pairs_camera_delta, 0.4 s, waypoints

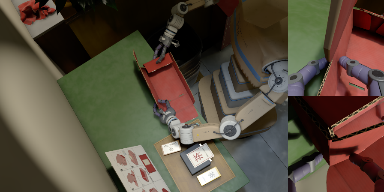R 68 -205 1792, -45 84 29, 26 43 -86, 42, tips 0 -30 146, 0 29 147. L 76 39 1729, -42 -55 72, 68 -71 -15, 12, tips 0 13 146, 0 -16 146. Base. Camera 2549, -14 -33 -93

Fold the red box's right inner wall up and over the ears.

R: position x=+0 y=+1 z=+1 rotation rx=+0.2 ry=+0.0 rz=+0.0 grip=-4 thumb thumb_x=+0 thumb_y=+0 thumb_z=+0 index index_x=+0 index_y=-4 index_z=-1 | L: position x=+0 y=+0 z=+0 grip=-12 thumb thumb_x=+0 thumb_y=-8 thumb_z=+0 index index_x=+0 index_y=+6 index_z=+0 | base forward=+0 left=+0 turn_left=+0.0
